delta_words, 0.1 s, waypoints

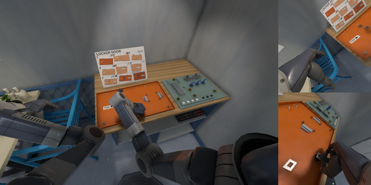R -6 631 392, 0 100 0, 96 0 29, 7, tips 18 31 107, 18 61 109, 6 45 63, -10 43 56, -22 42 51. L -423 446 260, 0 100 0, 19 0 -98, 96, tips 15 12 123, 21 -106 124, 4 -106 125, -13 -107 122, -28 -104 102. Base. Camera 667, 0 73 68, 100 0 0

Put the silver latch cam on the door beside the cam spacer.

R right 2 tipaway 0 close 7t500511494i502488493m500499501r501500502l500500500 L left 1 tipaway 0 B500500500
